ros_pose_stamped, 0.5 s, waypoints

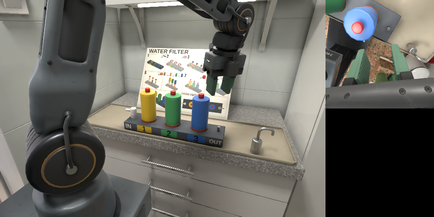R 418 -223 193, 12 9 -99, 59 -80 0, 39. Camera -133 -261 364, 85 33 -40, 36 -93 -2
pose: {position: {x: 0.4180, y: -0.2235, z: 0.1925}, orientation: {x: -0.947, y: -0.311, z: -0.073, w: 0.026}}
gripper: {position: 0.0390}

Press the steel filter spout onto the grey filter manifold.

pose: {position: {x: 0.4090, y: -0.3540, z: 0.1631}, orientation: {x: -0.720, y: -0.690, z: -0.053, w: 0.050}}
